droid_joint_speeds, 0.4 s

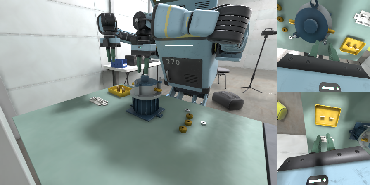R joints 146 62 -100 118 -72 97 38, 429 -298 221, -1 0 -100, -30 95 0, 18. L joints 127 6 -84 94 98 -96 89, 440 -48 189, 1 -1 -100, 0 -100 1, 31. Torso joints 378. Base. Camera 915 335 311, -71 -61 -36, -65 76 -1

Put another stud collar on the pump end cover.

[0.00, 0.00, 0.00, 0.00, 0.00, 0.00, 0.00, 0.84, 0.02, 0.49, 0.12, 0.41, 0.12, -0.13, -0.05, 0.72, 0.000, 0.000, 0.000, 0.000]
